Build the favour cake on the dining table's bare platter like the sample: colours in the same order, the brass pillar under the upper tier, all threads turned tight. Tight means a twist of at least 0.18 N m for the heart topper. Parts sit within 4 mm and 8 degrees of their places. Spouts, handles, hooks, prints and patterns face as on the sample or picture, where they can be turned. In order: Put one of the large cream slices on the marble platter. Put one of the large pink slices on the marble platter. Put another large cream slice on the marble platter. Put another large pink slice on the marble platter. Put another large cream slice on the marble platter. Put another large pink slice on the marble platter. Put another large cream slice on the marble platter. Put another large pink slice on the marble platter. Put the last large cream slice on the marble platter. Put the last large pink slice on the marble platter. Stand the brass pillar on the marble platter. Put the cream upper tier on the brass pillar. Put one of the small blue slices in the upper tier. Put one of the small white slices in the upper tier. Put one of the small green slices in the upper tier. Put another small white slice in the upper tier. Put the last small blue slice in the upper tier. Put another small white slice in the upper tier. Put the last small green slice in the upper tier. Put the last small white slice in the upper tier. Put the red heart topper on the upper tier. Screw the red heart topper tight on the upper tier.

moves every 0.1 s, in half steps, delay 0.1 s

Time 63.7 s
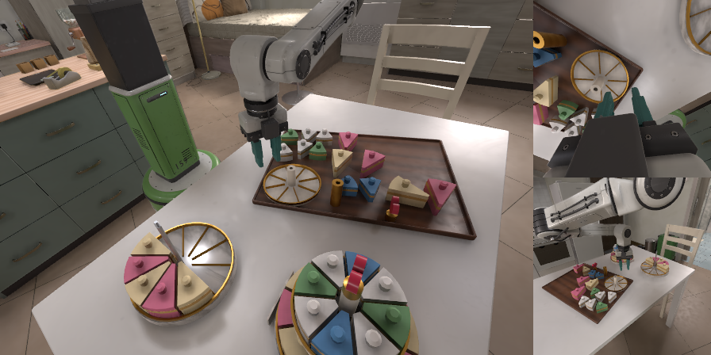C541 R494591374500600500406500466034e543505439

R591506565500532500500e488448598
R591506565501532498500e476472602
R590506567501532498500e463496607
R590506567500532500500e454508606
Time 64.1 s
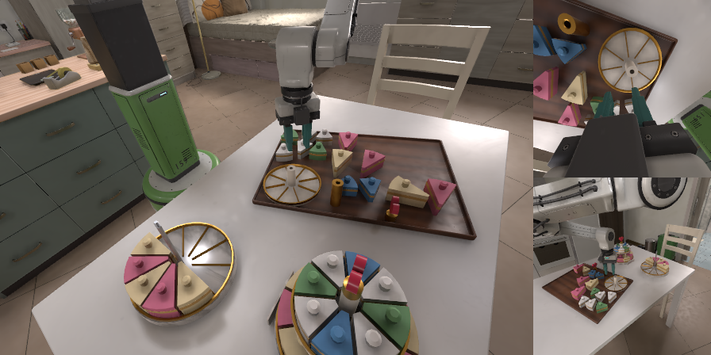C541 R511592386500600500401500485034e540498455

R589506566500532500500e451514592
R590506564500534500500e456508574
R591508565500534500500e459506562
R589510566499532497500e461510551
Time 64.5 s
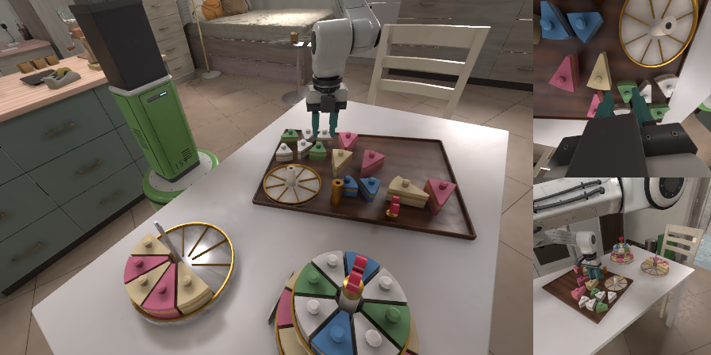C541 R533593402499600500401499512034e528500478

R577514558499528497500
R565516547500524500500
R544516531500516500500
R524516518500510500500
